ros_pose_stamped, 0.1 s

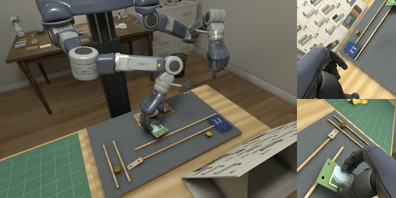R 522 7 71, 9 2 -100, 14 -99 -1, 28, tips 14 29 124, 23 70 125, 7 73 126, -10 40 60, -21 40 55. L 445 343 163, 0 0 -100, -90 43 0, 35, tips 15 -12 124, 15 -81 125, 6 -43 74, -10 -40 66, -22 -39 59. Base. Camera 955 -198 571, -73 31 -61, 44 90 -6
right_pose: {position: {x: 0.5216, y: 0.0065, z: 0.0707}, orientation: {x: -0.996, y: -0.069, z: -0.048, w: 0.006}}
right_gripper: {position: 0.0277}
right_thumb: {thumb_x: 0.0140, thumb_y: 0.0289, thumb_z: 0.1244}
right_index: {index_x: 0.0231, index_y: 0.0702, index_z: 0.1250}
right_middle: {middle_x: 0.0068, middle_y: 0.0731, middle_z: 0.1258}
right_ring: {ring_x: -0.0098, ring_y: 0.0398, ring_z: 0.0605}
right_little: {little_x: -0.0208, little_y: 0.0395, little_z: 0.0546}
left_pose: {position: {x: 0.4448, y: 0.3428, z: 0.1627}, orientation: {x: -0.535, y: 0.845, z: 0.000, w: 0.000}}
left_gripper: {position: 0.0352}
left_thumb: {thumb_x: 0.0152, thumb_y: -0.0121, thumb_z: 0.1243}
left_index: {index_x: 0.0151, index_y: -0.0815, index_z: 0.1253}
left_middle: {middle_x: 0.0064, middle_y: -0.0431, middle_z: 0.0744}
left_ring: {ring_x: -0.0100, ring_y: -0.0400, ring_z: 0.0658}
left_little: {little_x: -0.0216, little_y: -0.0388, little_z: 0.0594}
base: {forward: 0.0000, left: 0.0000, turn_left: 0.000}

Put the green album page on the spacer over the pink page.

right_pose: {position: {x: 0.5045, y: 0.0176, z: 0.0821}, orientation: {x: -0.982, y: -0.186, z: -0.037, w: 0.011}}
right_gripper: {position: 0.0100}
right_thumb: {thumb_x: 0.0159, thumb_y: 0.0428, thumb_z: 0.1206}
right_index: {index_x: 0.0226, index_y: 0.0658, index_z: 0.1241}
right_middle: {middle_x: 0.0063, middle_y: 0.0649, middle_z: 0.1238}
right_ring: {ring_x: -0.0099, ring_y: 0.0400, ring_z: 0.0589}
right_little: {little_x: -0.0206, little_y: 0.0394, little_z: 0.0531}
left_pose: {position: {x: 0.4446, y: 0.3429, z: 0.1627}, orientation: {x: -0.535, y: 0.845, z: 0.000, w: 0.000}}
left_gripper: {position: 0.0358}
left_thumb: {thumb_x: 0.0153, thumb_y: -0.0119, thumb_z: 0.1243}
left_index: {index_x: 0.0152, index_y: -0.0815, index_z: 0.1252}
left_middle: {middle_x: 0.0065, middle_y: -0.0432, middle_z: 0.0741}
left_ring: {ring_x: -0.0101, ring_y: -0.0405, ring_z: 0.0657}
left_little: {little_x: -0.0212, little_y: -0.0390, little_z: 0.0593}
base: {forward: 0.0000, left: 0.0001, turn_left: 0.000}
